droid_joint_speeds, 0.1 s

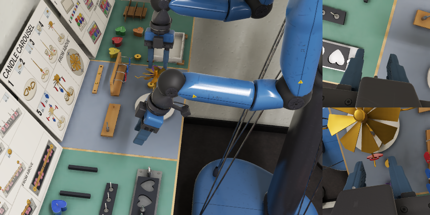R joints -13 -1 102 15 -97 -73, 422 -76 954, 0 26 -97, 100 -2 0, 40. L joints 5 -13 112 0 -76 0, 436 246 952, 38 3 -92, 8 -100 0, 40. Torso joints 845. Base. Camera 296 1131 1954, 6 -71 -70, -99 -12 3

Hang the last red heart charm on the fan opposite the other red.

[0.14, 0.04, -0.09, -0.37, 0.15, 1.28, 0.61, 0.00, 0.01, -0.01, 0.00, 0.00, 0.00, 0.57, 0.000, 0.000, 0.000, 0.00]
